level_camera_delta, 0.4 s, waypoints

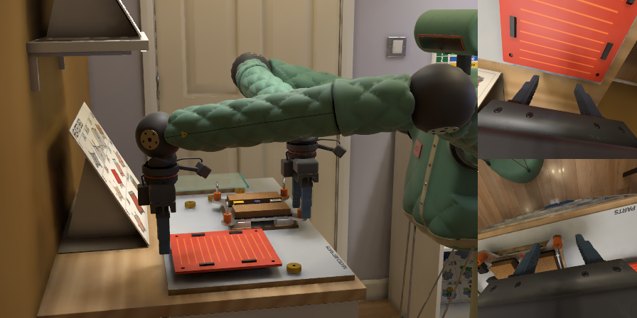R 137 441 1367, 0 100 0, 16 0 -99, 69. L -152 435 1153, 0 100 0, 16 0 -99, 70. Base. Camera 501, 0 23 97, 100 1 0

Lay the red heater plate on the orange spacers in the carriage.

R495456485501500500500 L500500500500500499500 B500500500
